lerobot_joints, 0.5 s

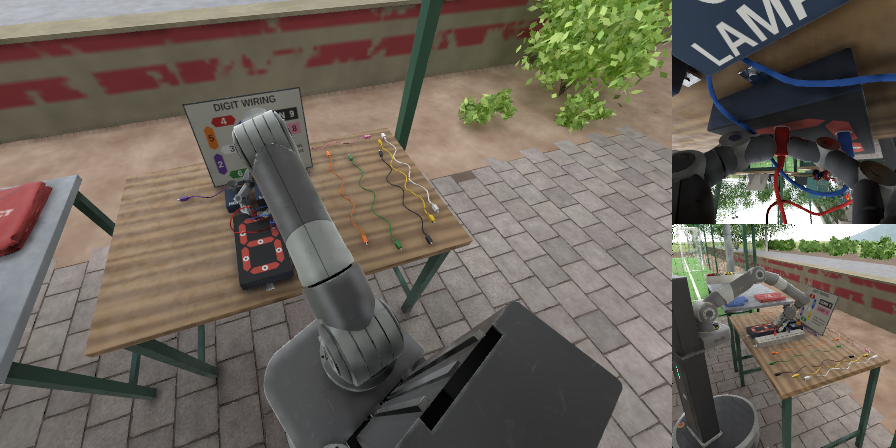R joints 9 59 -15 68 -4 116 77, 606 -51 855, -40 56 -72, -83 -56 3, 9, tips 0 -20 157, 30 126 156, 0 13 159, -30 125 156. Torso joints 698. Base. Head -41 53. Camera -4 108 1559, 46 -39 -80, -65 -76 0
{"j1.pos": 9.0, "j2.pos": 59.1, "j3.pos": -14.9, "j4.pos": 68.0, "j5.pos": -4.0, "j6.pos": 116.4, "j7.pos": 76.6, "grip.pos": 6, "thumb_x.pos": 0.0, "thumb_y.pos": -19.5, "thumb_z.pos": 156.8, "index_x.pos": 30.3, "index_y.pos": 125.6, "index_z.pos": 155.7, "middle_x.pos": 0.0, "middle_y.pos": 13.2, "middle_z.pos": 158.5, "ring_x.pos": -30.3, "ring_y.pos": 125.0, "ring_z.pos": 156.4, "t1.pos": 698.0, "forward.pos": 0.0, "left.pos": 0.0, "turn_left.pos": 0.0, "pan.pos": -40.5, "tilt.pos": 52.9}

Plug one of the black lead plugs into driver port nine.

{"j1.pos": 11.7, "j2.pos": 57.7, "j3.pos": -14.0, "j4.pos": 63.2, "j5.pos": -11.2, "j6.pos": 125.2, "j7.pos": 73.0, "grip.pos": 18, "thumb_x.pos": 0.0, "thumb_y.pos": -25.9, "thumb_z.pos": 158.3, "index_x.pos": 30.3, "index_y.pos": 124.5, "index_z.pos": 157.1, "middle_x.pos": 0.0, "middle_y.pos": 22.8, "middle_z.pos": 160.2, "ring_x.pos": -30.3, "ring_y.pos": 124.2, "ring_z.pos": 157.2, "t1.pos": 698.1, "forward.pos": 0.0, "left.pos": 0.0, "turn_left.pos": 0.0, "pan.pos": -40.5, "tilt.pos": 52.9}
